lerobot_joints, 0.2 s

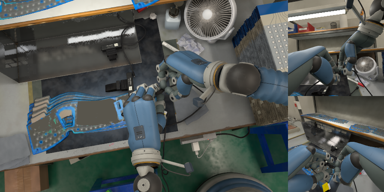R joints 103 -13 87 54 89 57 -116, 712 378 192, -20 35 -92, 96 28 -10, 0, tips 27 62 177, 33 86 180, 11 72 101, -19 69 90. L joints 37 87 140 128 -164 -34 103, 698 410 203, 62 -38 -68, -78 -29 -55, 1, tips 26 -54 198, 30 -91 200, 11 -70 120, -18 -65 107. Torso joints 98. Camera 495 495 1066, 23 -4 -97, -18 -98 0
{"right_j1.pos": 102.9, "right_j2.pos": -12.9, "right_j3.pos": 86.5, "right_j4.pos": 54.5, "right_j5.pos": 89.2, "right_j6.pos": 56.8, "right_j7.pos": -116.0, "right_grip.pos": 0, "right_thumb_x.pos": 27.1, "right_thumb_y.pos": 62.2, "right_thumb_z.pos": 176.9, "right_index_x.pos": 33.4, "right_index_y.pos": 86.3, "right_index_z.pos": 180.1, "right_middle_x.pos": 11.1, "right_middle_y.pos": 72.1, "right_middle_z.pos": 101.0, "right_ring_x.pos": -19.1, "right_ring_y.pos": 68.8, "right_ring_z.pos": 90.0, "left_j1.pos": 36.7, "left_j2.pos": 86.7, "left_j3.pos": 139.9, "left_j4.pos": 128.3, "left_j5.pos": -164.2, "left_j6.pos": -34.3, "left_j7.pos": 102.9, "left_grip.pos": 0, "left_thumb_x.pos": 26.3, "left_thumb_y.pos": -53.9, "left_thumb_z.pos": 197.9, "left_index_x.pos": 29.6, "left_index_y.pos": -91.4, "left_index_z.pos": 200.0, "left_middle_x.pos": 11.1, "left_middle_y.pos": -69.8, "left_middle_z.pos": 119.9, "left_ring_x.pos": -18.4, "left_ring_y.pos": -64.6, "left_ring_z.pos": 106.7, "t1.pos": 97.5}

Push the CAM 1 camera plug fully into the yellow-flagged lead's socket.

{"right_j1.pos": 102.9, "right_j2.pos": -12.9, "right_j3.pos": 86.6, "right_j4.pos": 54.4, "right_j5.pos": 89.2, "right_j6.pos": 56.8, "right_j7.pos": -116.1, "right_grip.pos": 0, "right_thumb_x.pos": 30.1, "right_thumb_y.pos": 73.1, "right_thumb_z.pos": 171.9, "right_index_x.pos": 35.1, "right_index_y.pos": 75.4, "right_index_z.pos": 174.1, "right_middle_x.pos": 11.1, "right_middle_y.pos": 72.1, "right_middle_z.pos": 101.2, "right_ring_x.pos": -19.2, "right_ring_y.pos": 68.7, "right_ring_z.pos": 90.2, "left_j1.pos": 29.6, "left_j2.pos": 86.4, "left_j3.pos": 147.0, "left_j4.pos": 128.3, "left_j5.pos": -164.4, "left_j6.pos": -34.5, "left_j7.pos": 102.9, "left_grip.pos": 0, "left_thumb_x.pos": 26.4, "left_thumb_y.pos": -54.0, "left_thumb_z.pos": 197.9, "left_index_x.pos": 29.5, "left_index_y.pos": -88.6, "left_index_z.pos": 199.9, "left_middle_x.pos": 11.1, "left_middle_y.pos": -69.7, "left_middle_z.pos": 119.9, "left_ring_x.pos": -18.4, "left_ring_y.pos": -64.5, "left_ring_z.pos": 106.8, "t1.pos": 97.5}
